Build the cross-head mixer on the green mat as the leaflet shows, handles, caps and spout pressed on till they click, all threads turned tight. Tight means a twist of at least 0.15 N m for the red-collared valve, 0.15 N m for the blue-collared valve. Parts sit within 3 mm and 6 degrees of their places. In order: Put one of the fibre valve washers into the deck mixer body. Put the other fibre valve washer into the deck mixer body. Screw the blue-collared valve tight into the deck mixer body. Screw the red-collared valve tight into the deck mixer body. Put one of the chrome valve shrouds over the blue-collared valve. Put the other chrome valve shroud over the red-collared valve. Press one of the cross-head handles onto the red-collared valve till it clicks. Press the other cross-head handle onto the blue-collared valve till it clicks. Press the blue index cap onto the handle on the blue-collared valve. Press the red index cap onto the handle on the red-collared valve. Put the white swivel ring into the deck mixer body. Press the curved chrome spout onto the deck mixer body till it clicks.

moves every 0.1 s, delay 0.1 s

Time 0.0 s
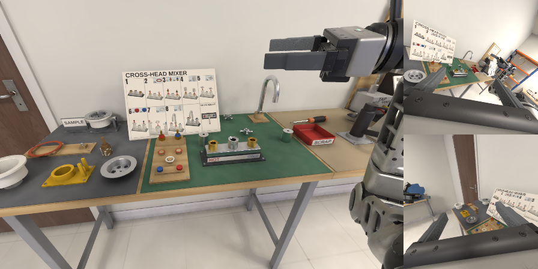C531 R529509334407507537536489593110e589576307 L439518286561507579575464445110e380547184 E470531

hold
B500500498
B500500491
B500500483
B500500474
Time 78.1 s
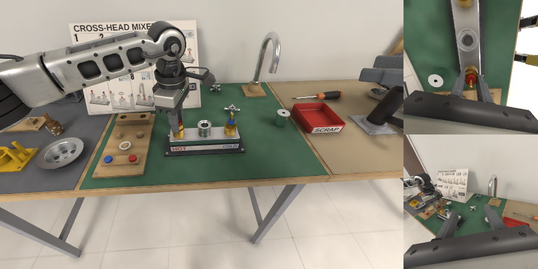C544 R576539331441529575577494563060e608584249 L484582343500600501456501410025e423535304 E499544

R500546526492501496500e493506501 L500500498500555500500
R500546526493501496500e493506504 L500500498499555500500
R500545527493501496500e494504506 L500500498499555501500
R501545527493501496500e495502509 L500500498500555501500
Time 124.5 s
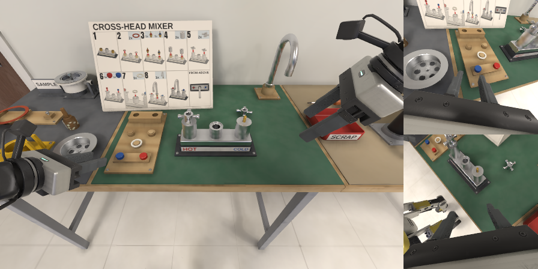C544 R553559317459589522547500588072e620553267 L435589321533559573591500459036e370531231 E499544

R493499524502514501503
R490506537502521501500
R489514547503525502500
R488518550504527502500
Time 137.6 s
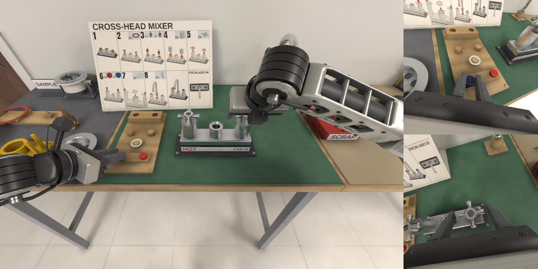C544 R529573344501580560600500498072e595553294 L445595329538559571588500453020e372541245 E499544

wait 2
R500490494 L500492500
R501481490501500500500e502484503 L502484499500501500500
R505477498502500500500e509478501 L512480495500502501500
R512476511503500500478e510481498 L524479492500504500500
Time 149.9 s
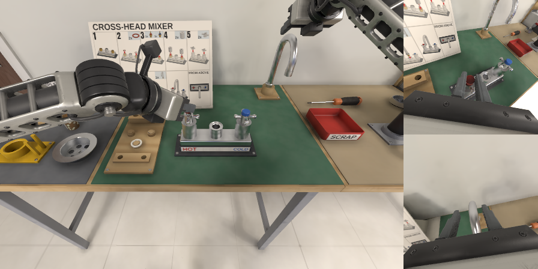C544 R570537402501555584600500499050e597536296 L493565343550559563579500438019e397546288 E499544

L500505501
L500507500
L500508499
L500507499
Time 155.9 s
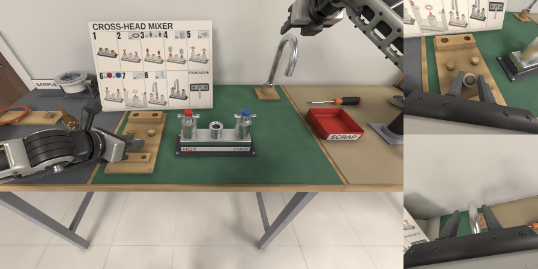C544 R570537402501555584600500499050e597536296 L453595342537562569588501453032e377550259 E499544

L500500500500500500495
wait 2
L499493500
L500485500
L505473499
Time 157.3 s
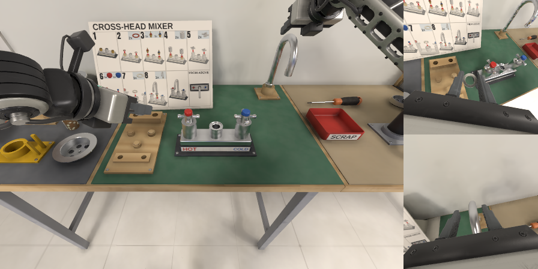C544 R570537402501555584600500499050e597536296 L468558333536562570589501454032e381541270 E499544

L540479481e531487541
L543494484
L544510489
L541524498
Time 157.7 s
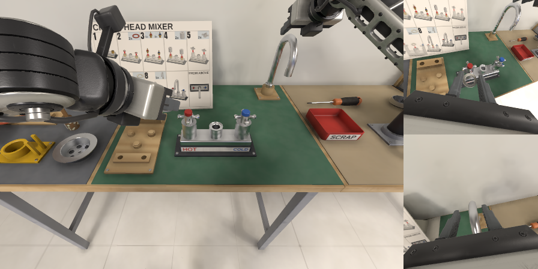C544 R570537402501555584600500499050e597536296 L489553325535562570589501454032e400537292 E499544

L536532506
L531537513500499499500e528519514
L527538518e523518509
L521532520500500500500e518518505
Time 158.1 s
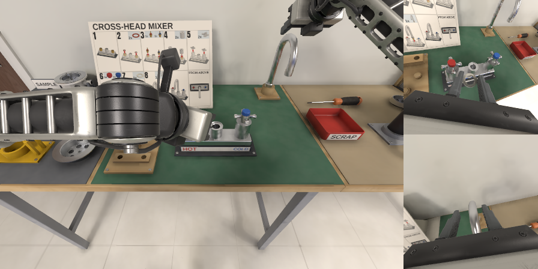C544 R570537402501555584600500499050e597536296 L503568330535562571590500456032e413545299 E499544

L515524519
L507514512
hold
L499500501
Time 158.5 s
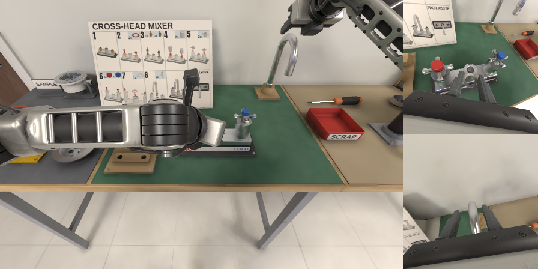C544 R570537402501555584600500499050e597536296 L507575335535562570590500455032e417549299 E499544

hold
hold
hold
R500506508 L504501509
R501512516 L508503517
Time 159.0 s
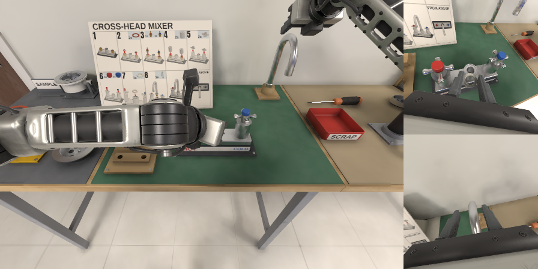C544 R570537403501555584600500499050e596536297 L508575337535562571590500456032e417549300 E499544

R501516519 L509505518
R501514517 L507506515
R501511513 L505507510
R500508509 L503508506
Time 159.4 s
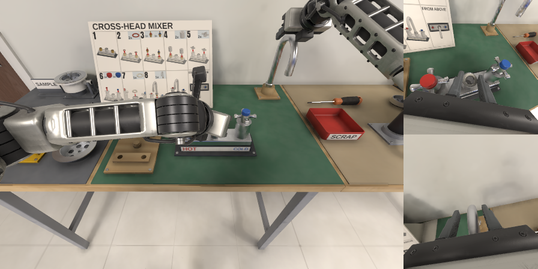C544 R571544410501555583600500499050e591537300 L511577344535562570590500455032e420550301 E499544

R500504505500501500500 L502506502
R500502502 L500503501
R500500501 L500502500
hold
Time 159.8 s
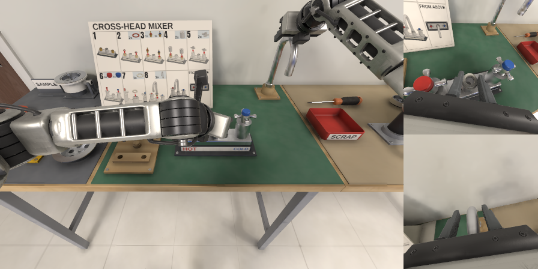C544 R570545412501555583600500498050e589537300 L512579344535561571589500455032e421551300 E499544

hold
R500500500500500500465 L500502500499499500510
L500502500499499500508
hold
hold
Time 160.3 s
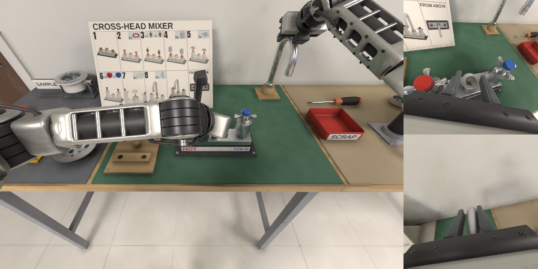C544 R570545412501555583600500498021e589537300 L512579344535562570590500456040e421551300 E499544

hold
hold
R500500500500500500490
hold
R501500500
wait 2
R501493500 L498494496
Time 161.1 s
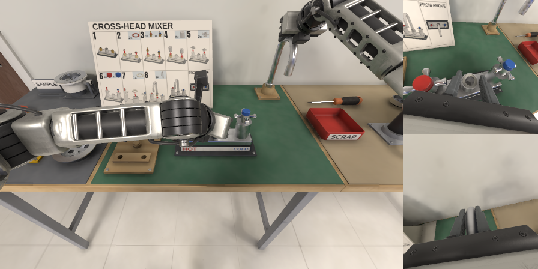C544 R571545412501555583600501498022e590537300 L512579344535562570590500456040e421551300 E499544

R500486500 L495488490500501500500
R500476499 L491483481501504500500
R498473497 L486481472501506500500e478488494
R491475489 L480483468501508500500e468489488
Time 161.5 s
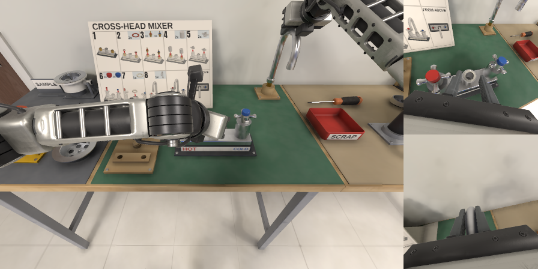C544 R571538412501555583600501498022e589534301 L509574338538561569588500452040e418550300 E499544

R483480479 L473487468501509499500e460492480
R475485469 L465492473501510499500e452492470
R469490463 L460496480500510500500
R466493460499499500500 L456497490500510500500
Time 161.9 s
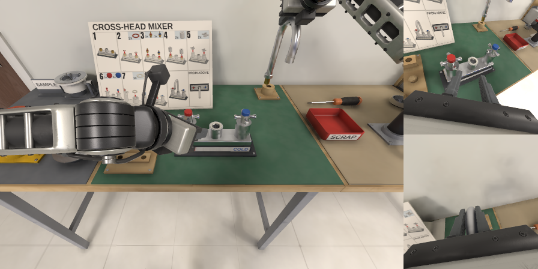C544 R562531401501555584600500498022e592532299 L495569325547560564580500441040e401546291 E499544

R466494459 L456498498501510499500
R466494459499500500500 L462499504501508499500
R466494459 L470498507500506499500
R467493459 L483498506500504500500
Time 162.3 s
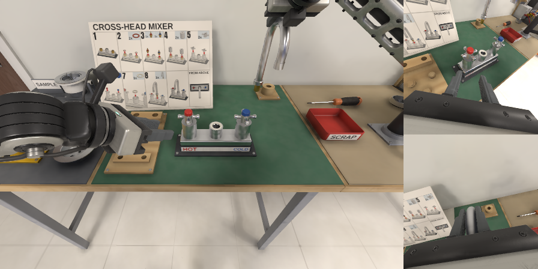C544 R547528383501556583600500499022e595533297 L478568325556559558572500431040e381541270 E499544

R466492459
R466491459 L500500501500500500500
R466491459499500500500
R466490459e484481507
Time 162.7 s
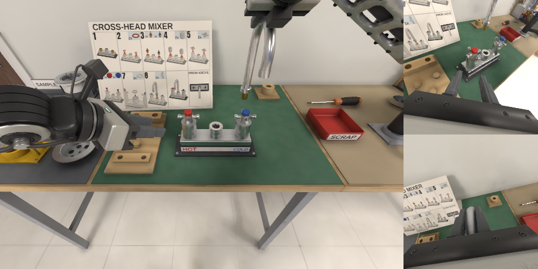C544 R532524365501556583600500499022e592531299 L475568326558559557570500429040e378539265 E499544

R466490459e486470504
R466491459499499500500e486463501 L500500499
R467493460e484459498
R473499467e486465496
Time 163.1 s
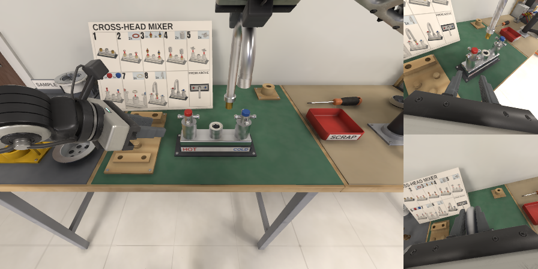C544 R516520345500557582600500500022e583514301 L475568326557559557570500429040e378539265 E499544

R480504476e489474496
R490505488e493487498
R497502496e499496499
hold
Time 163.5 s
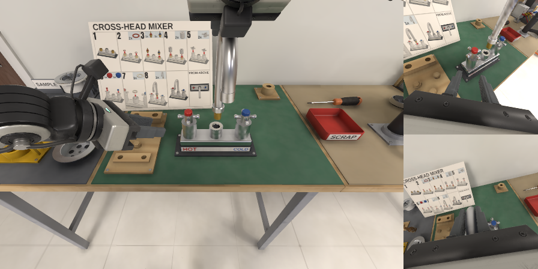C544 R511522339500557582600500500022e580507300 L475568326557559557570500429040e378539265 E499544

hold
R500505500e502497498
R499512500e503495497
R499513500e504497498
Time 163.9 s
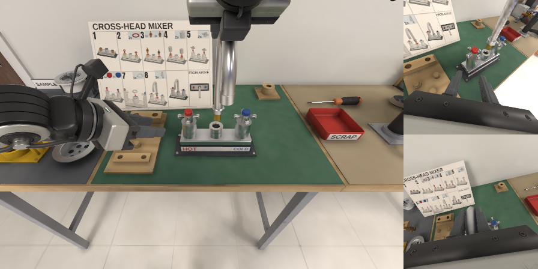C544 R510523339500557582600500500022e581507299 L475567326557559557570500429040e378539265 E499544

R500511500
R500511500
R500511500
R500506499499500501500
